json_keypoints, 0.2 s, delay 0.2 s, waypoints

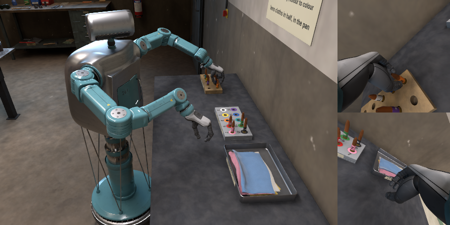R 571 -115 122, 7 0 -100, 100 0 7, 20, tips 15 29 124, 21 64 125, 4 64 125. L 469 574 73, 7 4 -100, -91 -41 -8, 16, tips 15 -25 124, 15 -69 125, 7 -43 74. Base. Camera 825 -1049 846, -35 78 -52, 92 39 -3
{"right": {"points": [562.1, -115.0, 242.0, 550.5, -114.8, 120.8, 590.6, -114.7, 123.7], "thumb": [15.5, 28.9, 124.2], "index": [21.1, 64.1, 125.4], "middle": [4.2, 64.1, 125.4]}, "left": {"points": [460.3, 569.8, 192.6, 452.8, 566.6, 71.5, 485.6, 581.6, 74.5], "thumb": [15.0, -24.8, 124.2], "index": [15.0, -69.0, 125.1], "middle": [6.6, -43.0, 73.6]}, "base": [0.0, 0.0, 0.000]}

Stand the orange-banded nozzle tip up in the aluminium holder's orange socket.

{"right": {"points": [562.0, -113.6, 241.8, 550.7, -114.4, 120.6, 591.1, -114.3, 123.7], "thumb": [15.4, 28.8, 124.2], "middle": [4.1, 64.3, 125.5]}, "left": {"points": [460.6, 569.9, 192.0, 456.4, 568.3, 71.2, 482.4, 580.2, 73.6], "thumb": [15.1, -30.4, 124.2], "index": [15.1, -63.5, 125.2], "middle": [6.6, -43.3, 73.3]}, "base": [0.1, -0.5, 0.000]}
